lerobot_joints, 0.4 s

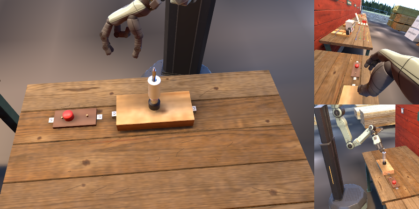R joints 8 7 125 -36 -104 76, 544 -177 318, 40 -1 -92, -6 -100 -1, 66, tips 20 14 148, 31 98 150, 8 99 150, -13 49 79. Torso joints 745. Base. Camera 1113 31 905, -55 -9 -83, -17 98 1
{"j1.pos": 7.9, "j2.pos": 7.2, "j3.pos": 125.4, "j4.pos": -35.6, "j5.pos": -103.5, "j6.pos": 76.0, "grip.pos": 57, "thumb_x.pos": 19.9, "thumb_y.pos": 13.5, "thumb_z.pos": 148.3, "index_x.pos": 30.7, "index_y.pos": 98.3, "index_z.pos": 150.0, "middle_x.pos": 7.6, "middle_y.pos": 99.1, "middle_z.pos": 149.8, "ring_x.pos": -13.5, "ring_y.pos": 48.5, "ring_z.pos": 79.4, "t1.pos": 744.6, "forward.pos": 0.0, "left.pos": 0.0, "turn_left.pos": 0.0}

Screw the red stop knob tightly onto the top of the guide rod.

{"j1.pos": 16.1, "j2.pos": 19.7, "j3.pos": 108.9, "j4.pos": -40.3, "j5.pos": -104.6, "j6.pos": 83.9, "grip.pos": 57, "thumb_x.pos": 20.0, "thumb_y.pos": 13.6, "thumb_z.pos": 148.2, "index_x.pos": 30.7, "index_y.pos": 98.3, "index_z.pos": 150.0, "middle_x.pos": 7.6, "middle_y.pos": 99.3, "middle_z.pos": 149.8, "ring_x.pos": -13.5, "ring_y.pos": 48.8, "ring_z.pos": 79.4, "t1.pos": 744.7, "forward.pos": -0.1, "left.pos": 0.0, "turn_left.pos": 0.0}
